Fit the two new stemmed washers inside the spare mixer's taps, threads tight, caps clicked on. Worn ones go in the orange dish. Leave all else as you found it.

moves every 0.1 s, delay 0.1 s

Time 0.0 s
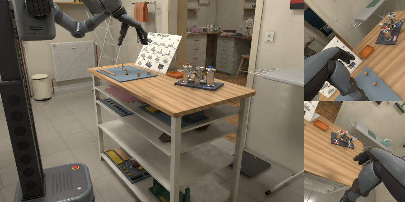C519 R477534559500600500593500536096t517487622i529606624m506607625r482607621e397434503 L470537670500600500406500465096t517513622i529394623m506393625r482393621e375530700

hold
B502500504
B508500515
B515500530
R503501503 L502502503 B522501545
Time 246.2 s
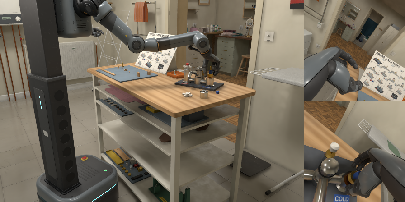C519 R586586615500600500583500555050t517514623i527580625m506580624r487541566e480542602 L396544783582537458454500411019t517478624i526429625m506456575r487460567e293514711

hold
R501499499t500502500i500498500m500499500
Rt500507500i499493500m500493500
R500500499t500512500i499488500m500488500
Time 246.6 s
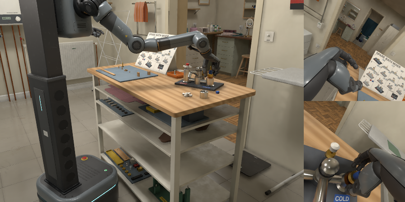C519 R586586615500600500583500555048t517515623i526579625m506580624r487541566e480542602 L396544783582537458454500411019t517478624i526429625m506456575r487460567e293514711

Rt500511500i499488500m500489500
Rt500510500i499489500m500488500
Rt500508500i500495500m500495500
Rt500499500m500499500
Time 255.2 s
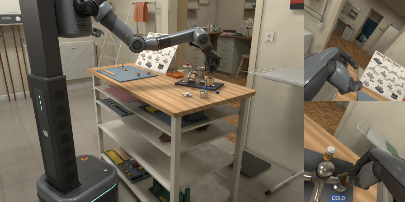C519 R587580614500600500583500555000t517537624i524551625m506552625r487540562e480541603 L396545783582537458454500411019t517478624i526429625m506456575r487460567e293514711

R500472500
R501472500
R500473501
R495475508500499500500
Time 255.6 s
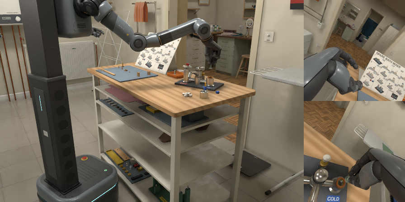C519 R587567614500600500583500555000t517537624i524551625m506552625r487540562e482539603 L396544783582537458454500411019t517478624i526429625m506456575r487460567e293514711

R490479517500498500500
R483493530500495500500
R477508539500493500500
R474516542500493501500m500497498r500501499e479514518
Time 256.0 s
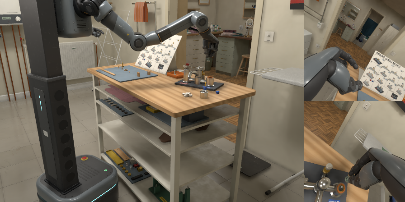C519 R582559621501600500581500558000t517537624i524551625m506552625r487540562e481540606 L396544783582537458454500411019t517478624i526429625m506456575r487460567e293514711

R475516542500493501500e480512518
R475516543500493500500e480511516
R474516542500493500500i500496499m500499500e480510514
R474515542501492500500e482510507
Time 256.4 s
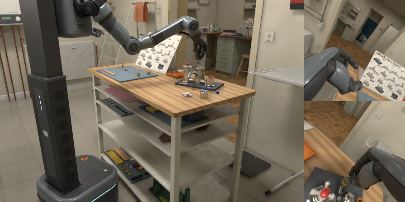C519 R571567640500600500575500567000t517537624i524551625m506552624r487541561e472546614 L396545783582537458454500411019t517478624i526429625m506456575r487460567e293514711

R475516542501492500500e487511494
R475516542500493501500e490510490
R475516542500493501500e492508491
R475516542501493500500e494506492
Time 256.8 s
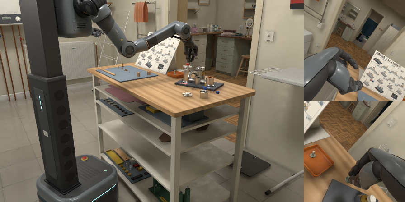C519 R559574661500600499566501576000t517536624i524551625m506552625r487541561e465551613 L396545783582537458454500411019t517478624i526429625m506456575r487460567e293514711

R475517541501493500500e495504495
R478521536500494500500e495503499
R483525528500495500500e498502496
R490525516501497500500e499502495
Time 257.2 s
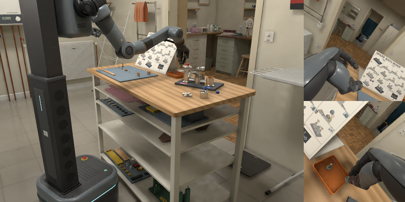C519 R548583678500600499558501582000t517536624i524551625m506552625r487541561e463552611 L396545783582537458454500411019t517478624i526429625m506456575r487460567e293514711

R497520505
R499511500
hold
hold
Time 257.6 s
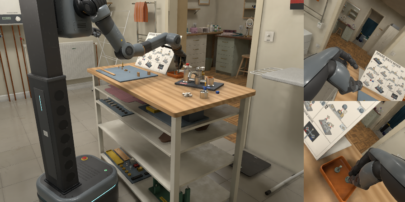C519 R547590681500600500556500583000t517536624i524551625m506552625r487541561e462553610 L397544783582537458454500411019t517478624i526429625m506456575r487460567e293514711

hold
R501509499t500503499i500498499
R502517499t500501500i500499500m500499500
R501518498t500499500i500501500m500501500
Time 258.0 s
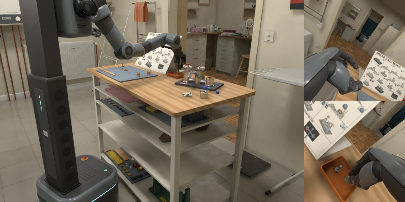C519 R547592681500600500556500583000t516536624i524550625m506552625r487541561e462553610 L396545783582537458454500411019t517478624i526429625m506456575r487460567e293514711

R501513499i500503501m500502500
R500508499t501499500i500504501m500503500
Rt500498500i501508502m500503500
Rt500494500i501510500m500507500r500500501
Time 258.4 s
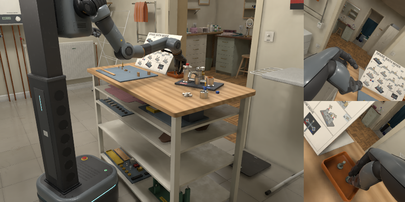C519 R547597681500600500556500583001t517534624i524551625m506554625r487541561e462553610 L396544783582537458454500411019t517478624i526429625m506456575r487460567e293514711

Rt500490500i502516500m500512500r500499503
Rt500486500i502518499m500515500r500499504
R500497500t500486500i502518500m500515500r500499504
R500489500t500491500i501511500m500510500
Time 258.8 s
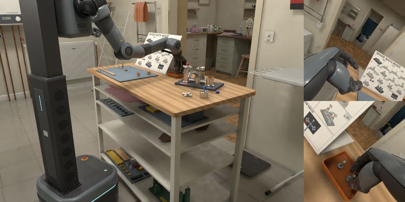C519 R547597681500600500556500583024t517525624i525565625m506566625r487540564e462553610 L396544783582537458454500411019t517478624i526429625m506456575r487460567e293514711

R498480500t500497500
R489473498r500500501
R478473497500499501500e492507488
R464482506500496501500e489508485
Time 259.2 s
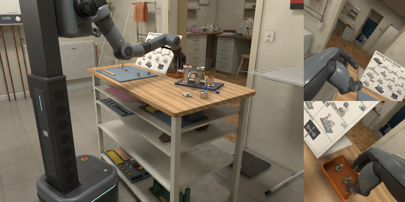C519 R545590680500600500557500582043t517517624i526576625m506576625r487540566e461554609 L397545783582537458454500411019t517478624i526429625m506456575r487460567e293514711

R455492517500494500500e488508485
R453498526499493500500e491506491
R455498532499493501500e497502495
R457498534500493501500e499500499
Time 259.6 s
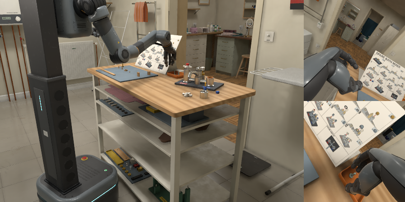C519 R528585686501600500550500587043t517517624i526576625m506576625r487540567e456557603 L396544783582537457454500411019t517478624i526429625m506456575r487460567e293514711

R457499533500492501500e495501506
R456498533501492501500e498500507
R457497533501493500500e502498507
R457497534500492500500e501498511
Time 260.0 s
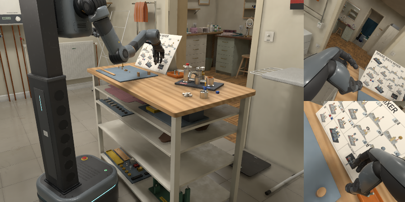C519 R508584701500600500540500592043t517517624i526576625m506576625r487540567e455557605 L396545783582537458454500411019t517478624i526429625m506456575r487460567e293514711

R457497534500492500500e504496513
R457498534500492501500e505494514
R458498535501492501500e509492516
R458497536501493500500e506491520
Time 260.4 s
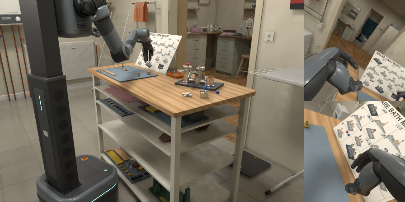C519 R489583716500600499529501596043t517517624i526576625m506576625r487540567e457555610 L396544783582537458454500411019t517478624i526429625m506456575r487460567e293514711

R459498536500494500500e507489524
R460497537501495500500e509485527
R462497538501496500500e512481529
R462497539501496501500e513476532
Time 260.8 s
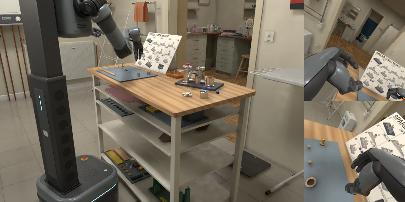C519 R471582732500600499520501598043t517517624i526576625m506576625r487540567e460550621 L396544783582537458454500411019t517478624i526429625m506456575r487460567e293514711

R462498539501495501500e510472535
R462497539501495500500e505468538
R463498539500495500500e494470539
R467504535500496500500e481479535
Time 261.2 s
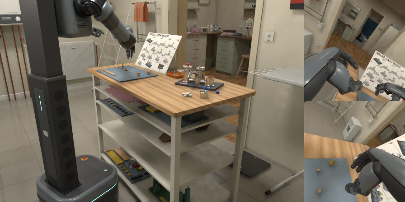C519 R452581752501600499512501599043t517517624i526576625m506576625r487540567e463535641 L396544783582537458454500411019t517478624i526429625m506456575r487460567e293514711

R470511531501496501500
R481517519
R492518507
R499512500501500500500
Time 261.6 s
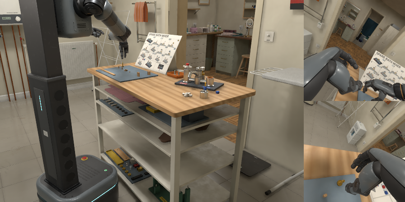C519 R441585762500600499507501600043t517517624i526576625m506576625r487540567e455531649 L396545783583537458454500411019t517478624i526429625m506456575r487460567e293514711

hold
hold
R500500500
R500501500t500505500i500496500m500497500
